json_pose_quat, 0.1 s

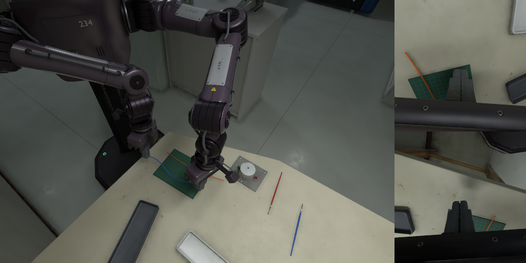R 403 110 840, 15 -9 -98, -82 54 -17, 1. L 572 255 840, 8 -16 -98, 42 -89 17, 0. Base. Camera 872 158 1510, -60 18 -78, 29 96 0
{"right": {"position": [0.403, 0.110, 0.840], "rotation": [0.042, -0.473, 0.877, -0.076], "gripper": 0.001}, "left": {"position": [0.572, 0.255, 0.840], "rotation": [0.085, 0.972, 0.217, 0.020], "gripper": 0.000}, "base": [0.000, 0.000, 0.000]}

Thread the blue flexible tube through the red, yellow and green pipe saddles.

{"right": {"position": [0.409, 0.103, 0.850], "rotation": [0.059, -0.537, 0.837, -0.091], "gripper": 0.000}, "left": {"position": [0.568, 0.247, 0.850], "rotation": [0.107, 0.980, 0.168, 0.018]}}
